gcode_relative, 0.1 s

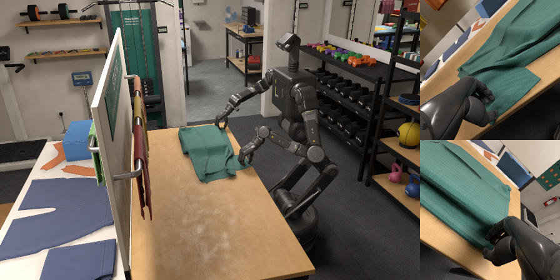R 366 -327 816, 2 0 -100, 100 4 2, 17, tips 15 30 124, 21 62 126, 4 62 125, -13 62 122, -28 64 109. L 344 194 817, 1 0 -100, -100 7 -1, 20, tips 14 -27 125, 21 -62 126, 4 -63 126, -13 -63 122, -28 -68 110. Base. Camera 870 1871 1837, -17 -88 -44, -98 20 -3

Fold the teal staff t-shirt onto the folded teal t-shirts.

T1 G91 G1 X0.0 Y0.0 Z0.0 A0.0 B0.0 C0.0 S10.5
T1 M100 (thumb) 0.1 1.9 0.0
T1 M100 (index) 0.0 -1.6 0.1
T1 M100 (middle) 0.0 -2.4 -0.5
T1 M100 (ring) 0.0 -1.9 0.0
T1 M100 (little) 0.0 -2.0 0.0
T2 G91 G1 X1.1 Y-0.4 Z0.0 A0.0 B0.0 C0.0 S10.1
T2 M100 (thumb) 0.9 -1.1 0.0
T2 M100 (index) 0.0 2.4 0.1
T2 M100 (middle) 0.0 2.3 0.0
T2 M100 (ring) 0.0 2.3 0.0
T2 M100 (little) -0.1 3.2 0.0
